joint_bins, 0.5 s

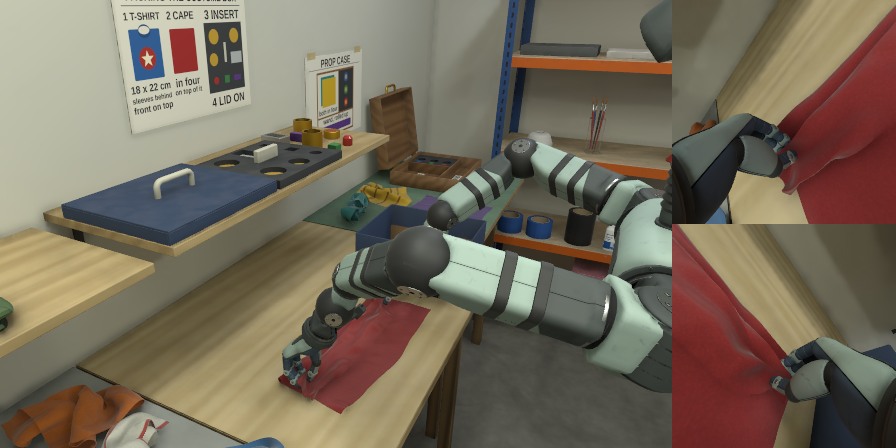R joints 106 28 47 91 36 20 -30, 598 -177 15, 1 0 -100, 100 1 1, 0, tips 13 35 103, 17 48 105, 3 48 104, -11 45 102. L joints 109 18 41 80 38 1 -25, 608 166 19, -16 0 -99, -99 -1 16, 0, tips 14 -37 102, 18 -49 104, 3 -49 104, -11 -45 102. Torso joints 689. Base. Camera 161 860 693, 45 -81 -39, -88 -48 0

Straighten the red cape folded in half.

128 128 128 128 128 128 128 0 128 128 128 128 128 128 128 128 128 128 128 128 121 100 121 64 153 42 110 0 128 128 128 128 128 128 128 128 128 128 128 128 128 128 128 128
